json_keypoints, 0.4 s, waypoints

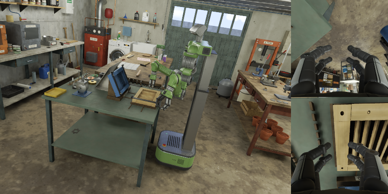R 418 8 91, 1 1 -100, 0 100 1, 43, tips 18 -29 147, 18 30 147, -18 30 147, -18 -29 147. L 241 620 159, 27 33 -90, -76 65 1, 40, tips 19 28 146, 18 -28 146, -18 -28 146, -18 28 146. Base. Camera 160 2053 833, 14 -91 -39, -97 -21 14
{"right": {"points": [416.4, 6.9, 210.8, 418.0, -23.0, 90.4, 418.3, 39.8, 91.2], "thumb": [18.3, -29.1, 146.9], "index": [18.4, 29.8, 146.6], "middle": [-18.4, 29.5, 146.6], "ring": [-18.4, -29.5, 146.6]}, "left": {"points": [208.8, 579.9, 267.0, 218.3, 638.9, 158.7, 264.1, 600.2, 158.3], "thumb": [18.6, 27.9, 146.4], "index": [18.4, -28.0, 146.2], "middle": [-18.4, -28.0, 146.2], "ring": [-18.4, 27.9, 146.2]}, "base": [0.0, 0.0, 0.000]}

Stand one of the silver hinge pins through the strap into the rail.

{"right": {"points": [458.3, -64.3, 213.0, 475.5, -73.5, 94.2, 475.6, -53.5, 94.4], "thumb": [18.3, -11.3, 143.8], "index": [18.4, 8.6, 142.1], "middle": [-18.4, 8.8, 142.1], "ring": [-18.4, -8.8, 142.1]}, "left": {"points": [208.9, 579.8, 267.2, 218.5, 638.6, 158.8, 264.1, 600.1, 158.4], "index": [18.4, -27.5, 146.9], "middle": [-18.4, -27.5, 146.9], "ring": [-18.4, 27.6, 146.3]}}
